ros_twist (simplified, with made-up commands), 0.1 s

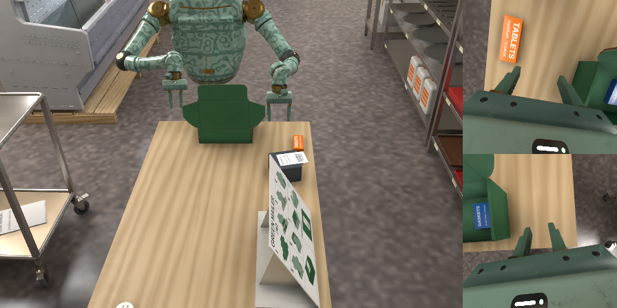R 493 -121 119, 50 4 -87, 11 -99 2, 34. L 580 357 99, 31 0 -95, -1 -100 0, 75. Base. Camera 2354 297 1176, -81 -7 -58, -6 100 -4

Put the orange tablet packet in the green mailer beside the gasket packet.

right_twist: {linear: {x: 0.000, y: 0.000, z: 0.000}, angular: {x: 0.00, y: 0.00, z: 0.00}}
right_gripper: {position: 0.034}
left_twist: {linear: {x: 0.150, y: 0.213, z: -0.122}, angular: {x: -0.02, y: -0.32, z: -0.01}}
left_gripper: {position: 0.075}
cmd_vel: {linear: {x: 0.000, y: 0.000}, angular: {z: 0.00}}
